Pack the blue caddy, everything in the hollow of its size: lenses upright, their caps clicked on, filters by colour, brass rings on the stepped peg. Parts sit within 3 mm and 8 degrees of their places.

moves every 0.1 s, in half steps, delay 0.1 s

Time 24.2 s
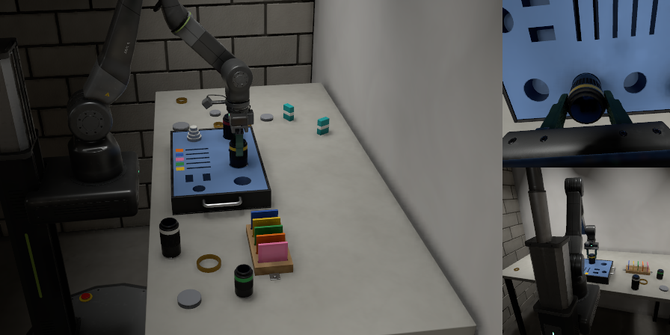C529 R491700633500600500488500599054e435567633

R498530500
R498528500
R498518500
R498510500500500500512
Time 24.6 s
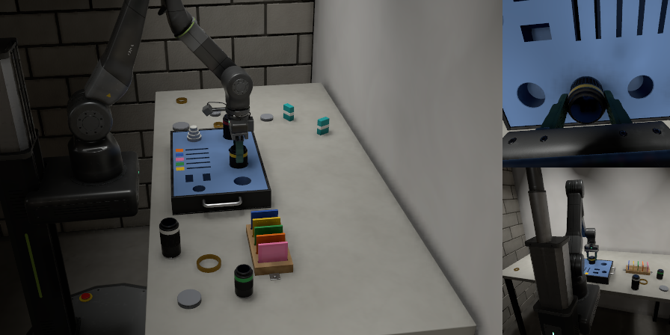C529 R490706633500600500488500599054e440570635

hold
hold
hold
hold
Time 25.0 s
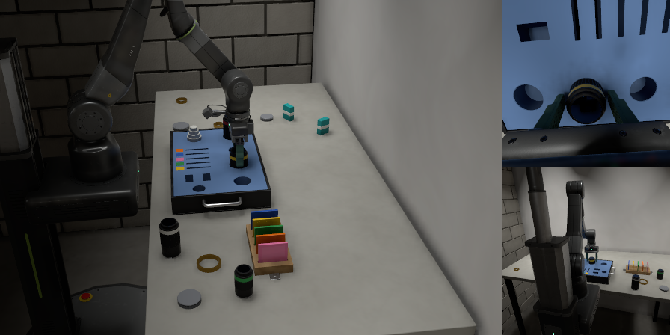C529 R490707633499600500488500599066e441570635

hold
R498476500
R497450497
R491426484
R485416468
R472426441
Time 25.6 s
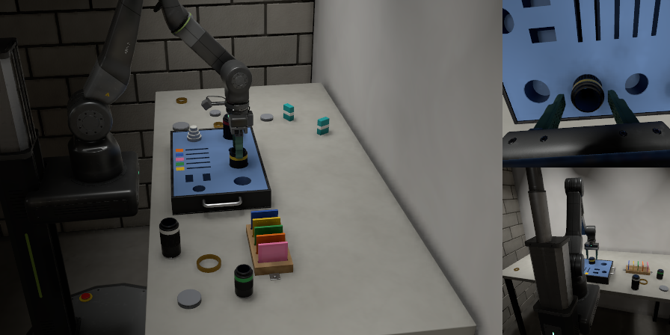C529 R490698632500600500487500599066e434566632

R461448417
R456466404
R454476402
R453484399
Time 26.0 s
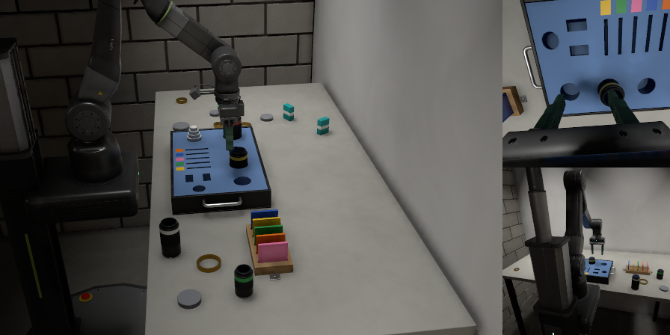C529 R483686616500600500488500599066e420560624

R451490397
R453492397
R453494399
R453494397
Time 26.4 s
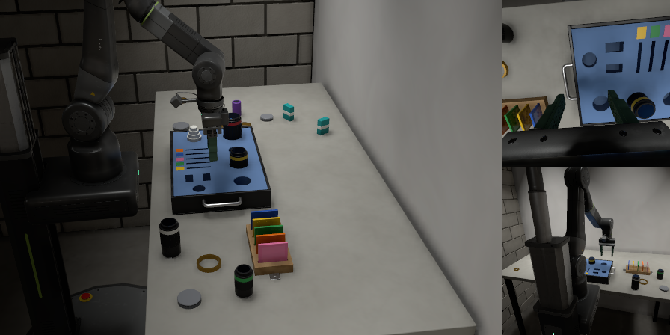C529 R473683594500600501487499599066e413558617

R453494397
R453496397
R453498397
R455502398
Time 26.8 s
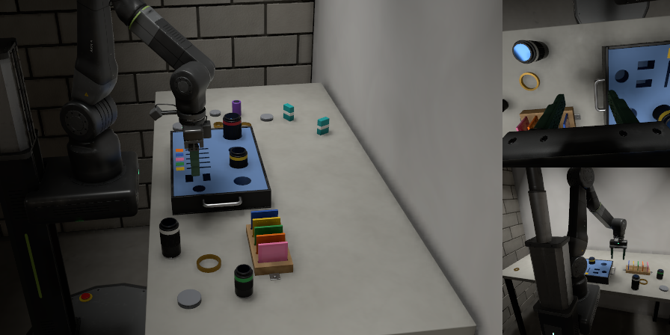C529 R463681572500600501488499599066e410558611

R455508400
R456522402
R459536411
R473546439
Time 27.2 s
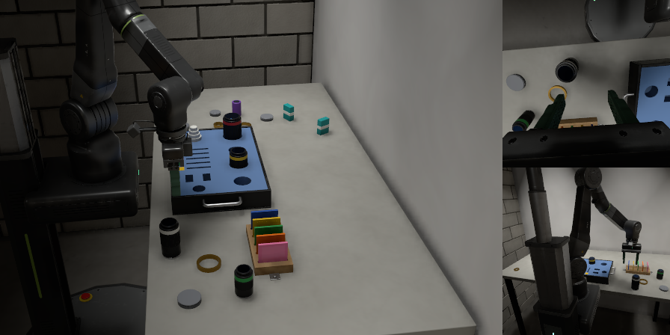C529 R453683550500600501487499599066e412559601

R485546468
R494528488
hold
R500500502
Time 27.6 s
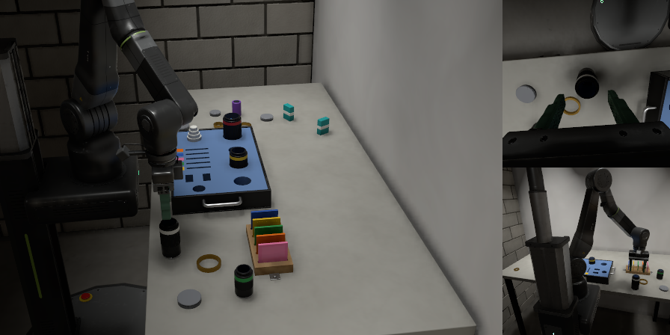C529 R449692541500600500488500599066e418563592

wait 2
R500500502
hold
R501500504
hold
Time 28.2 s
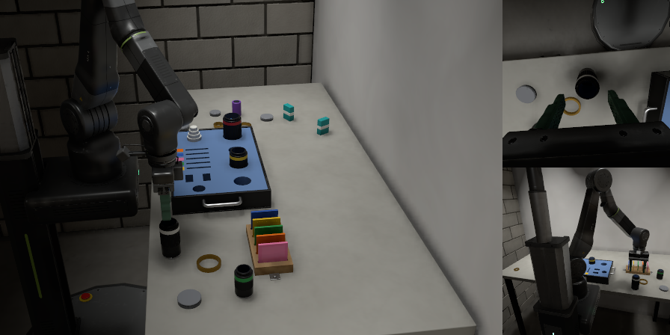C529 R449692541499600500488500599066e418563592

R500500502
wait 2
R499520504
R499544504
R500560502
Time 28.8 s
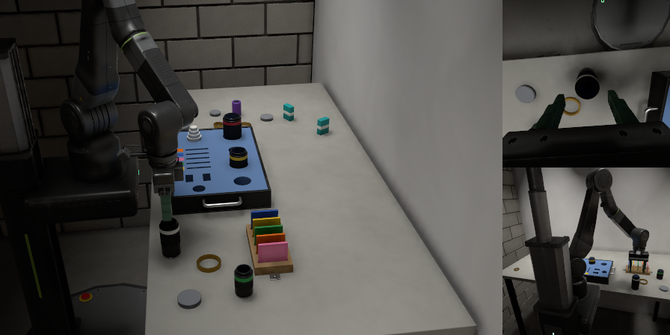C529 R449694541500600500488500599066e419563591

R500562502
R500550502500500498500
R499536504
R497518503
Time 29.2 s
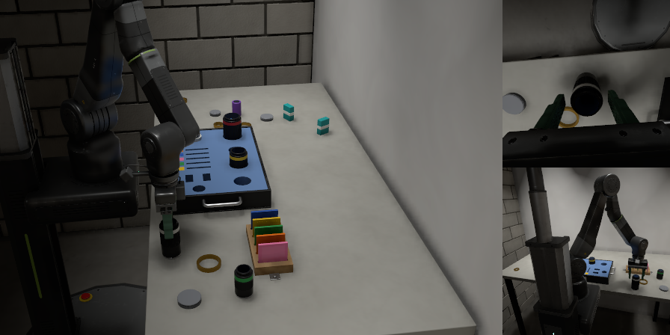C529 R449706541500600500487500599066e427569584

R500504502
hold
R500498502500500500473
hold
hold
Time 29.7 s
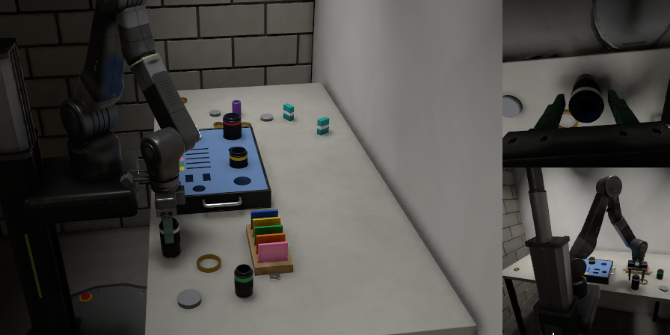C529 R449709542500600500488500599066e428570583

hold
hold
hold
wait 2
R501478504
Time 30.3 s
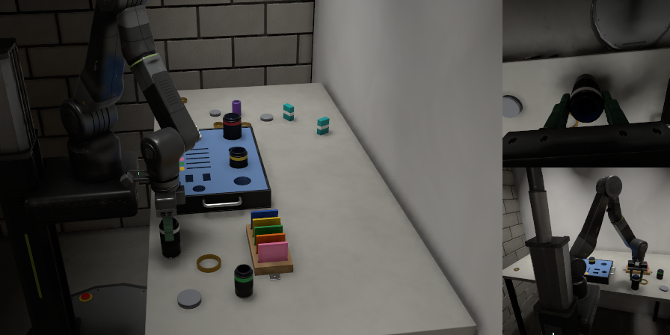C529 R449709542500600500488500599048e428570583

R506456512
R519438533
R535432555
R545438572
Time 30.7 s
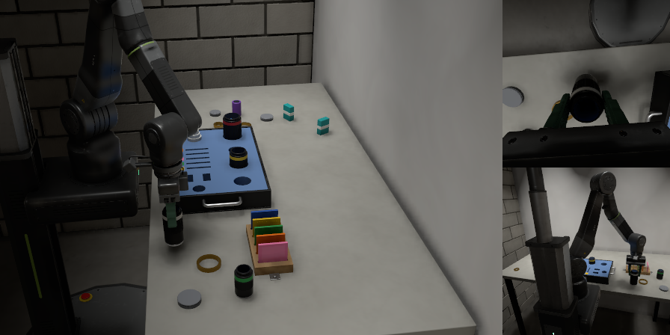C529 R454697548500600500488500599048e422564593

R551452581
R555462586
R556468586
R558472589
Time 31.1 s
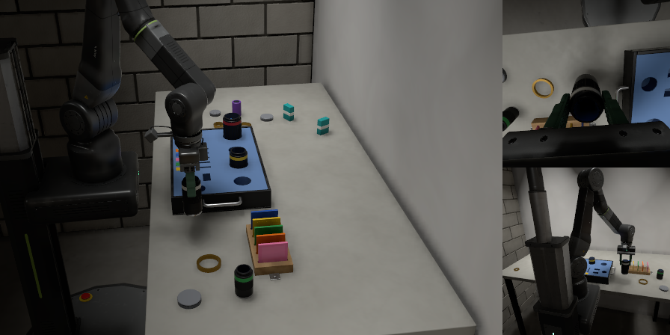C529 R464689564500600500488500599048e419561603

R558474589
R558476591
R558480591
R560484589
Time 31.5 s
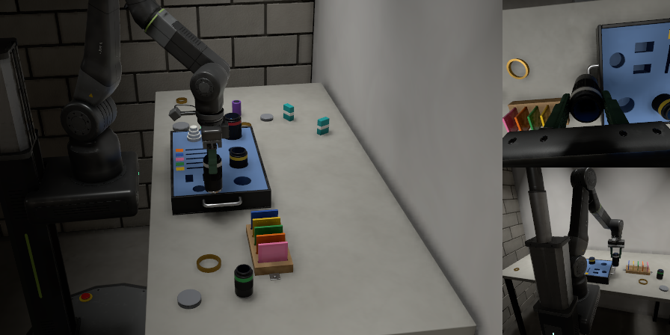C529 R478684585500600500487500599048e419560613

R558490589
R555498584
R549510574
R536524557
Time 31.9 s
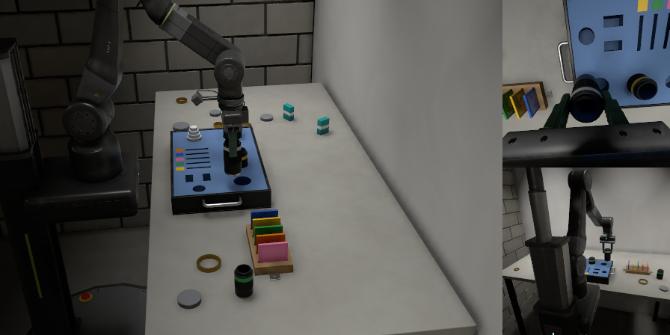C529 R488683601500600500488500599048e422561618

R524536538
R512540519
R505536507
R500520502
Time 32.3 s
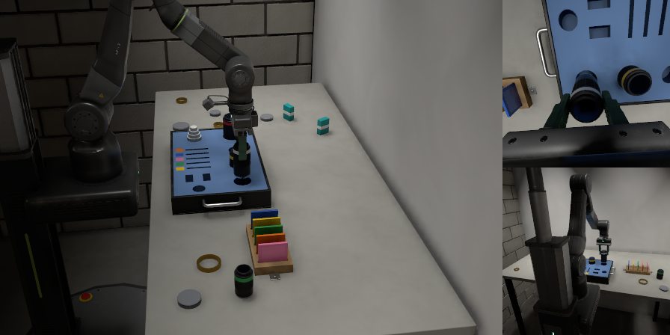C529 R493691608500600500488500599048e431564621

hold
hold
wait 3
R496496499
hold
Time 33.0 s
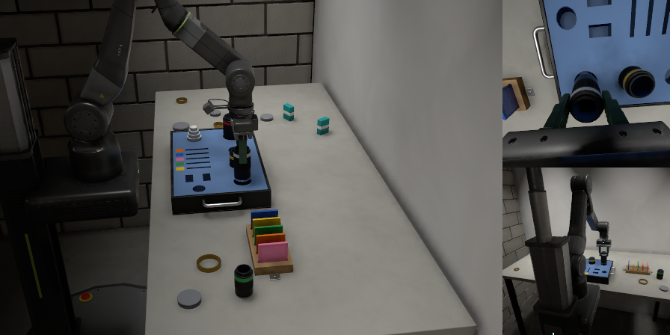C529 R493693608500600500488500599048e433565622

hold
R498498500
hold
R498500500
R500506500
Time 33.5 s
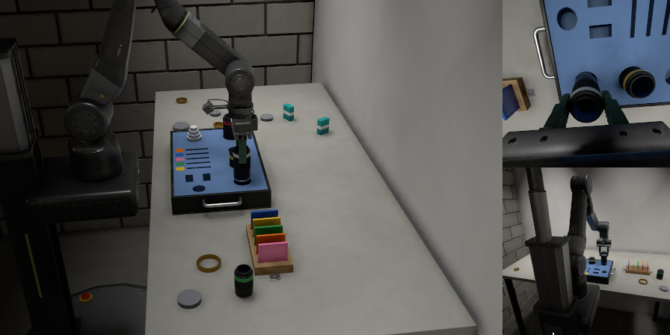C529 R493693608500600500488500599048e433565622

R500512500
R498514500
R498510500
hold
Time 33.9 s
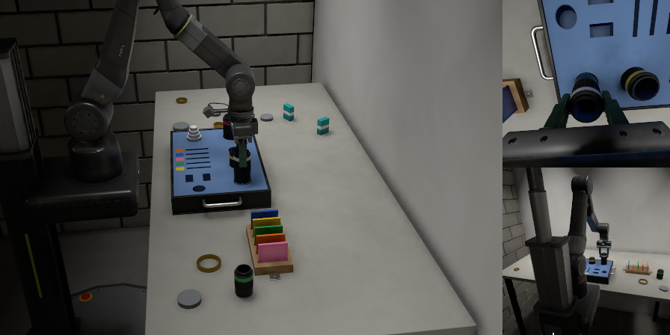C529 R493696608500600500488500599048e435566622

R498498502
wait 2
R498512500
R498524500
R498530500
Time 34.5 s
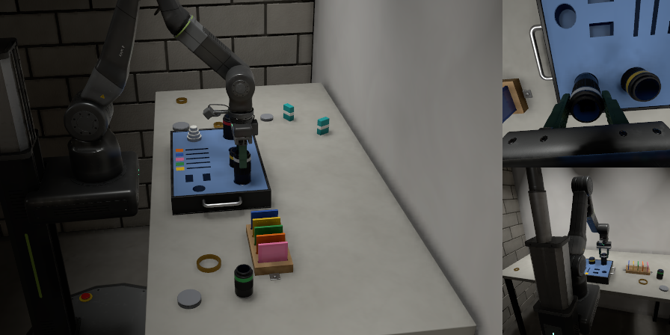C529 R493698608500600500488500599048e438567622

R498528500
R498518502
R498510502500500500512
hold
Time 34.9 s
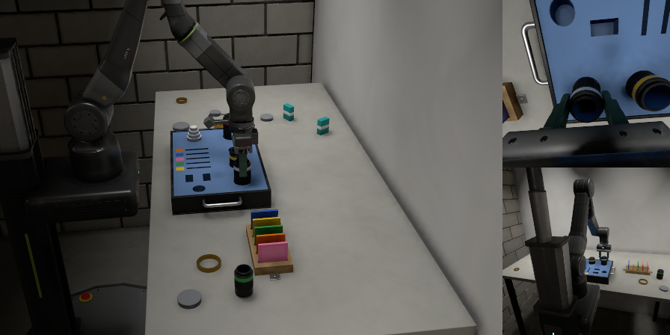C529 R493703608500600500488500599048e441569622

hold
hold
hold
hold
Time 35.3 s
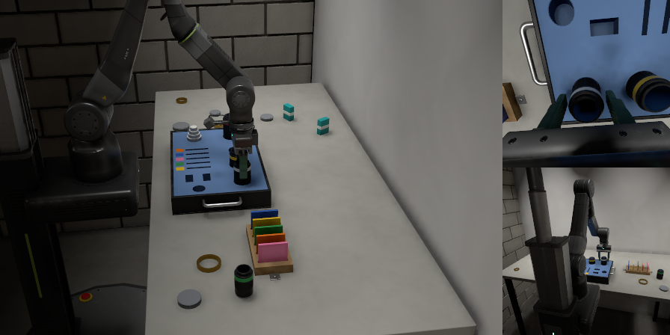C529 R493704608500600500488500599060e442569622

R498478500
R498454498
R497430487
R498420471
R499430442
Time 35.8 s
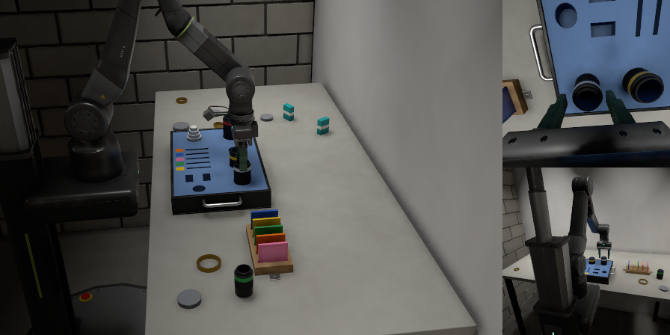C529 R493693606500600500487500599060e432564620

R500452416
R502474400
R501486396
R501494396
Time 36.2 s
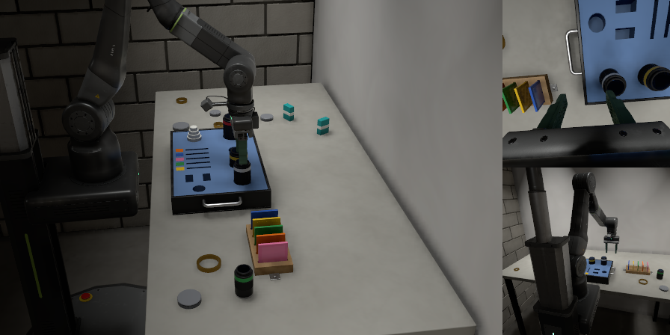C529 R494684588500600501488499599060e430564612

R501498396
R501502396
R499502395
R501502396
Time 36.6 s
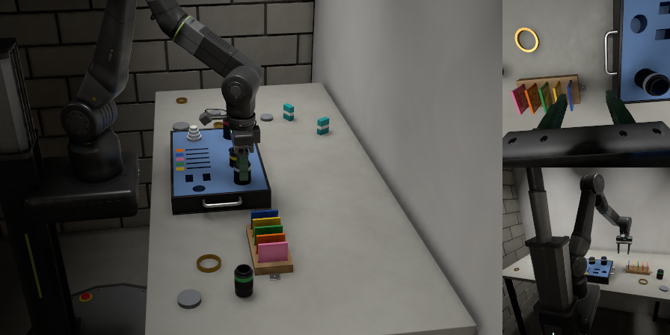C529 R494683568500600501487499599060e433566605

R501502396
R500504398
R500504398
R500504398
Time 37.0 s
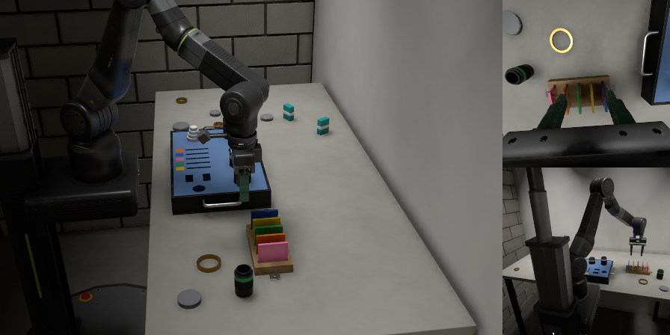C529 R495684545500600501487499599060e438571593

R500506398
R500512398
R500518400
R501532406
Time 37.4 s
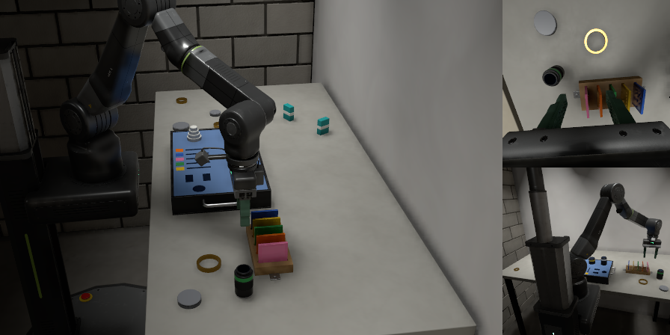C529 R495687519500600501487499599060e444581576

R500542418
R498546444
R498542473
R499524494
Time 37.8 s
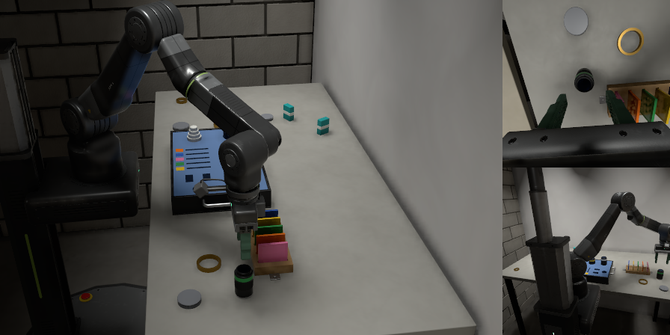C529 R495695504500600501488499599060e447589568

hold
hold
hold
R498498502
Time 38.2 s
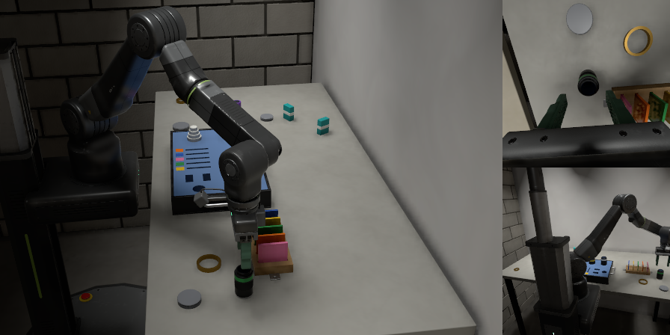C529 R495698503500600500488500599060e448591566

hold
R497498503
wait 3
R497518503
R497540505
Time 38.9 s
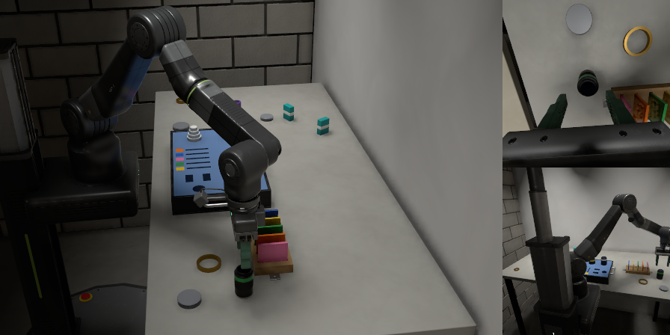C529 R495698503500600500488500599060e448591567

R497556505
R497558503
R497548503
R497534503
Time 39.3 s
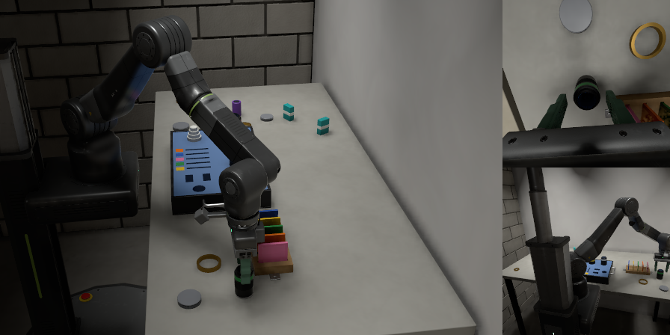C529 R495711504500600500488499599060e451595564

R498516502
hold
hold
R498496502500500500473
hold
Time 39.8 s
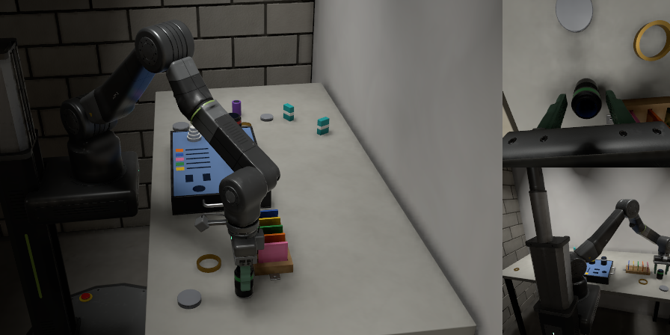C529 R495714504500600500488500599060e453597563

hold
hold
hold
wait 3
R497476503
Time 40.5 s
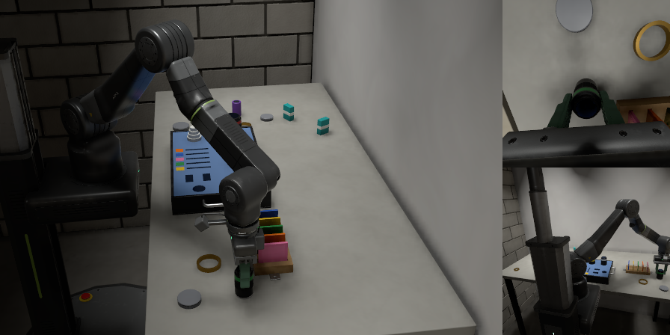C529 R495714504500600500488500599041e453597563

R499450506
R498422516
R497406530
R495402548
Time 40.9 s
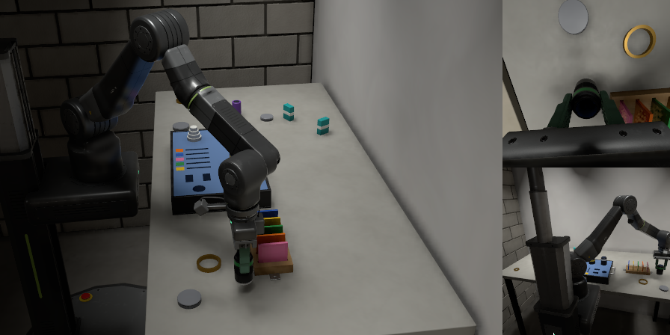C529 R495702506500600500488500599041e450592566

R495412567
R494426581
R494438591
R492452599
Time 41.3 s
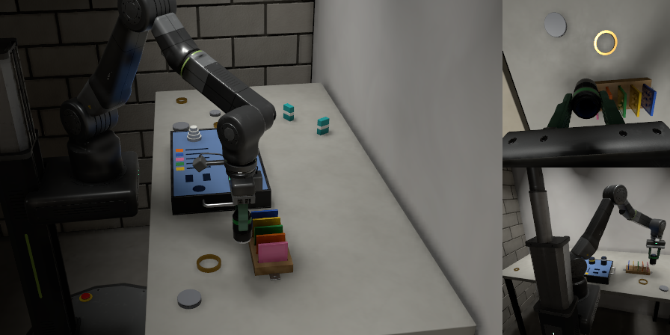C529 R494685521500600500488500599041e442579579

R493462605
R492470607
R492476607
R494482609
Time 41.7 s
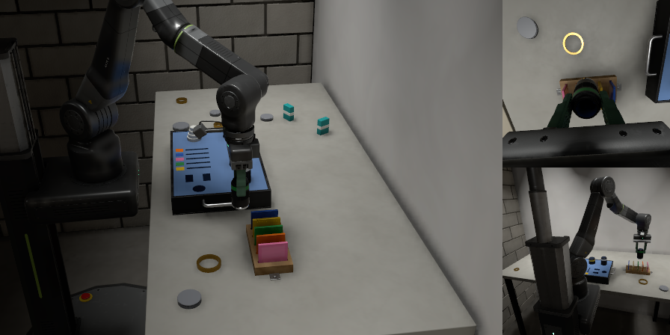C529 R493677543500600500488500599041e435569593

R494486611
R492492611
R492496611
R494498611
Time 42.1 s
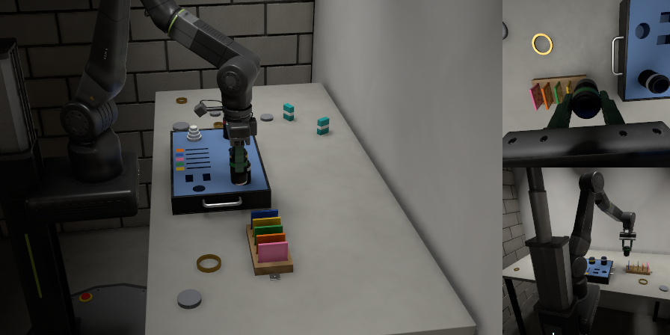C529 R492675570500600500488500599041e426563608

R494498609
R492500609
R492502609
R494502609
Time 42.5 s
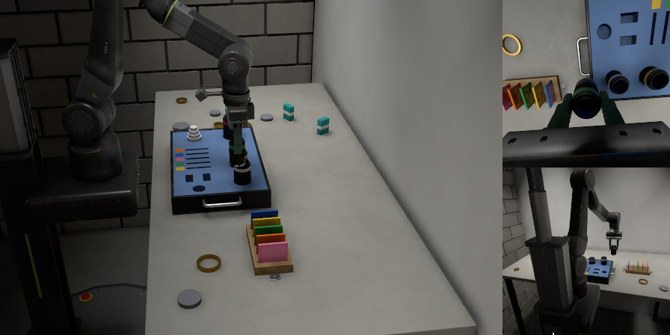C529 R490675591500600500488500599041e422561615

R494502611
R494504611
R494504609
R494508609
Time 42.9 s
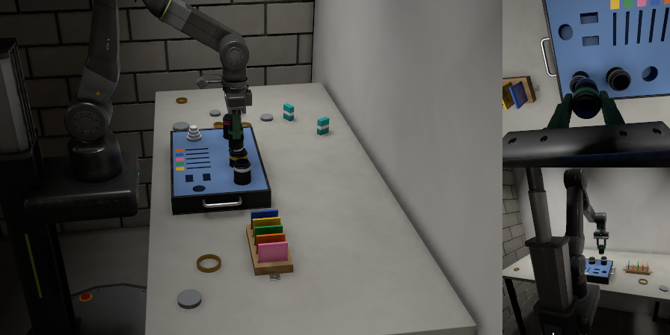C529 R489676618500600500488500599041e418559624

R494512609
R494518607
R495524605
R497536598
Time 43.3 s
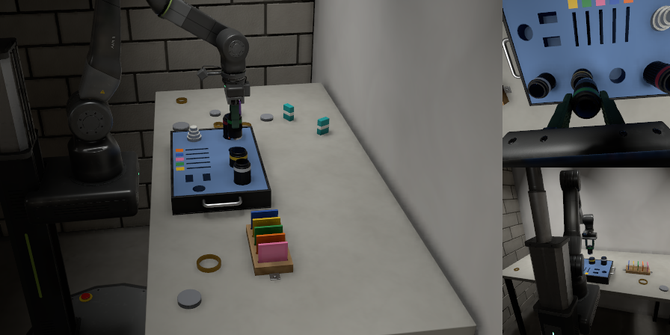C529 R488680641500600500488500599041e419560632

R497544585
R498554565
R499558543
R500552520
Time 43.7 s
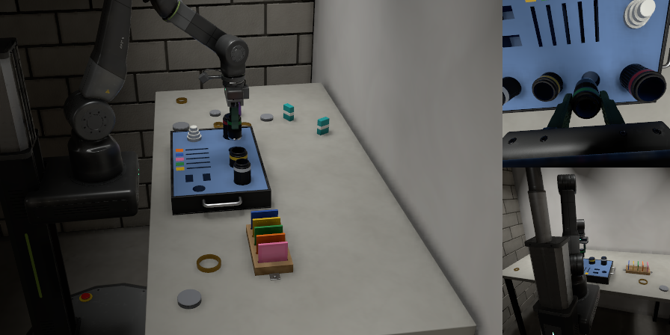C529 R487692656500600500488500599041e427565641

R499540506
R498522500
hold
hold
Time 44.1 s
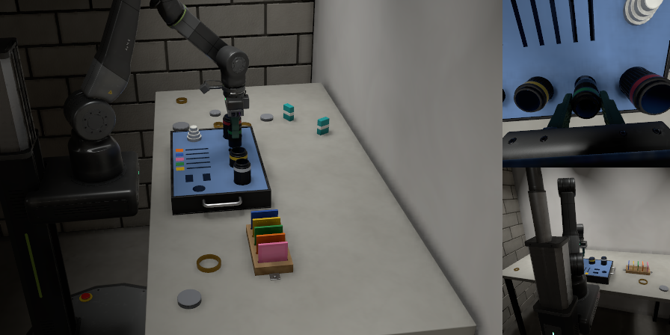C529 R487698657500600500488500599041e431567643

hold
hold
hold
R499498496
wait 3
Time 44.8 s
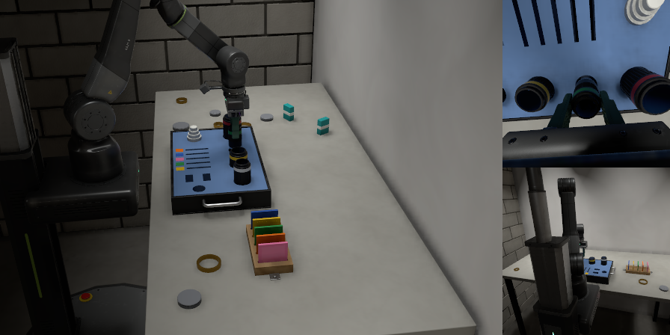C529 R487698656500600500487500599041e431567643

R500504500
R500512500
R498516500
R498514498
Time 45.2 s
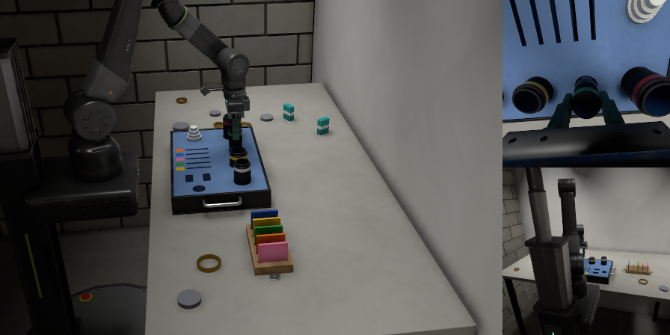C529 R488700657500600500488500599041e432567644

hold
R498500500
hold
hold
R498512498
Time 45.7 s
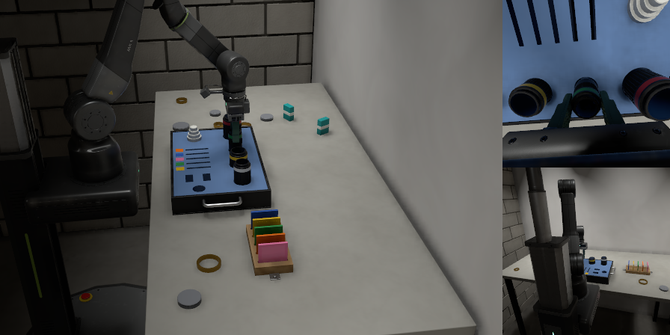C529 R488701657500600500488500599041e433568645

R498526498
R498530500
R498528500
R498520500
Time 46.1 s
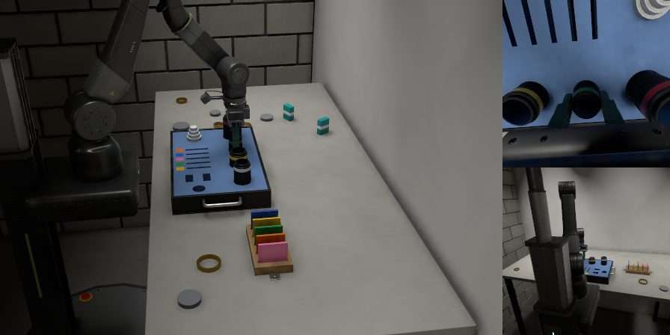C529 R488707657500600500488500599041e437570646

R498510498500500500513
hold
hold
hold
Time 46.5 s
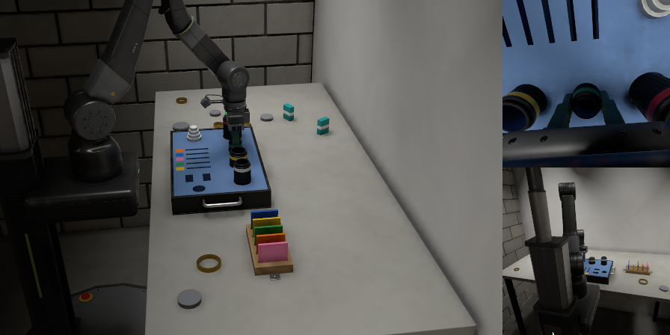C529 R487709656500600500488500599042e439572648

hold
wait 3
R498474500
R498444500
R498414500
